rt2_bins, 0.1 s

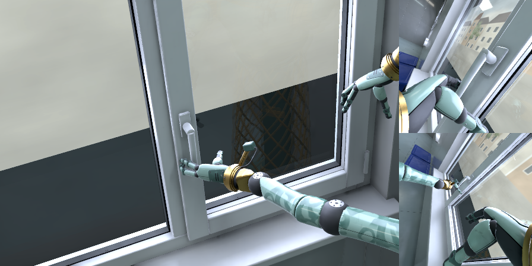R 303 -114 1112, 0 0 -100, 100 0 0, 81, tips 13 -10 103, 18 89 104, 3 90 105. L 683 -1 971, 61 -76 -21, -78 -63 0, 81, tips 13 10 103, 18 -89 104, 3 -89 105. Camera 93 1103 1944, 38 -72 -58, -91 -41 -9

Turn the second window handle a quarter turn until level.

0 128 128 128 128 128 128 0 128 128 128 128 128 128 128 128 128 128 128 128 128 128 128 0 129 124 128 128 128 128 128 132 128
